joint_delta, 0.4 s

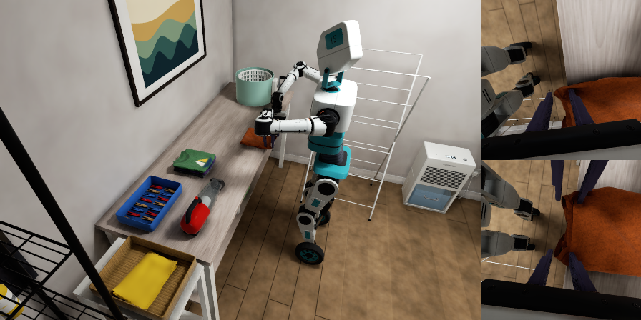R joints 95 38 -111 115 91 -62 -15, 376 -98 28, -4 19 -98, 100 0 -4, 38. L joints 93 28 -108 111 90 -64 -7, 375 41 30, -4 -17 -98, 100 1 -4, 38. Torso joints 399. Base. Camera 25 1518 1111, 27 -73 -62, -94 -35 0

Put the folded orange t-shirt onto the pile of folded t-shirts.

R499507498532491498521504 L499503499531492498530504 B500500500
